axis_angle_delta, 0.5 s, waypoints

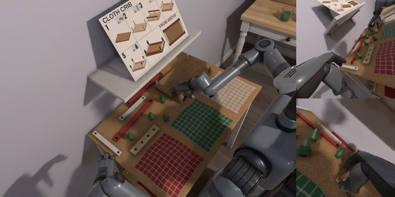R 568 -76 46, 5 1 -100, 99 15 5, 41, tips 17 17 123, 26 75 124, 6 75 125, -13 41 63. L 483 487 147, 20 -16 -97, -78 57 -26, 96, tips 17 13 122, 29 -106 123, 6 -107 125, -18 -107 121. Base. Camera 65 584 1058, 49 -41 -77, -72 -69 -9

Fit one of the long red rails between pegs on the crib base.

right position: 1.3 -0.2 3.4; rotation: 0.09 -0.91 -0.41 3.9; gripper: 4.5; thumb: 0.0 -0.2 0.0; index: 0.0 0.2 0.0; middle: 0.0 0.2 0.0; ring: 0.0 -0.1 0.3
left position: 0.0 0.0 0.0
base: 0.0 0.0 0.0
